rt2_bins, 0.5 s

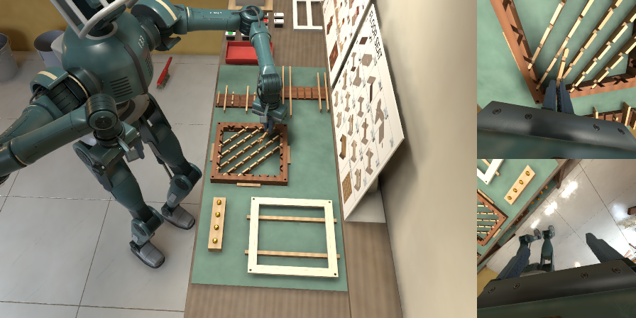R 360 -298 1188, 0 0 -100, 0 -100 0, 110. L 484 227 923, 0 1 -100, -100 -6 0, 5. Base. Camera 972 -673 2057, -35 51 -79, 84 55 -2

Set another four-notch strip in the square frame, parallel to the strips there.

0 128 128 128 128 128 128 0 169 55 128 129 127 75 255 128 128 128
